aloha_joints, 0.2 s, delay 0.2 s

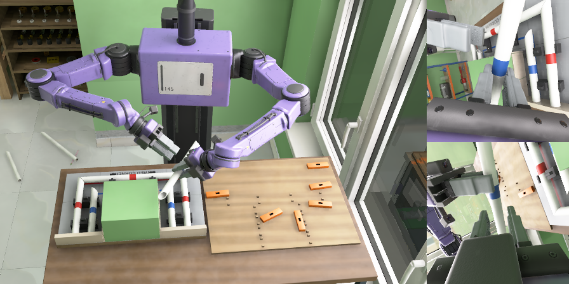R joints 87 63 96 129 84 40 -105, 453 -30 221, 31 80 -52, -18 -48 -86, 31. L joints 101 31 78 80 -10 -81 37, 514 -2 200, -29 -69 -67, 27 61 -74, 21. Torso joints 700. Base. Camera 1578 57 1349, -72 3 -69, 0 100 4
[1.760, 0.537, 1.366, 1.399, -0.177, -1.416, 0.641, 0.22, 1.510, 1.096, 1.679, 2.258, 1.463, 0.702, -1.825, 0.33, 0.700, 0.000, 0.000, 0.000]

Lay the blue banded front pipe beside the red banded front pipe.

[1.758, 0.547, 1.372, 1.420, -0.178, -1.384, 0.646, 0.00, 1.497, 1.115, 1.686, 2.275, 1.464, 0.666, -1.803, 0.33, 0.700, 0.000, 0.000, 0.000]
